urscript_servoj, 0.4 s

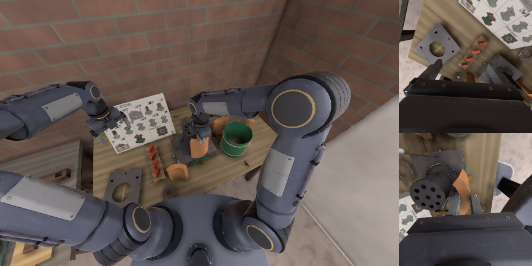R joints -38 33 -10 101 -14 57 106, 414 -32 1049, -1 0 -100, -93 -37 1, 25. L joints 25 13 17 96 -26 70 52, 427 345 1106, 1 1 -100, 78 -63 0, 110. Torso joints 587. Base. Camera 46 -4 1593, 60 -4 -80, -6 -100 0
servoj([-0.6588, 0.5812, -0.1787, 1.7590, -0.2460, 1.0029, 1.8417]) # right
rq_move(198) # right
servoj([0.4313, 0.2341, 0.2985, 1.6761, -0.4491, 1.2162, 0.9045]) # left
rq_move(0) # left
set_torso([0.587])
set_base([0.000, 0.000, 0.0000])

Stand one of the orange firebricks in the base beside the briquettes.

servoj([-0.6338, 0.6795, -0.1751, 1.6269, -0.2288, 1.0195, 1.8211]) # right
rq_move(254) # right
servoj([0.4318, 0.2339, 0.2983, 1.6772, -0.4487, 1.2154, 0.9041]) # left
set_base([0.000, 0.000, -0.0003])
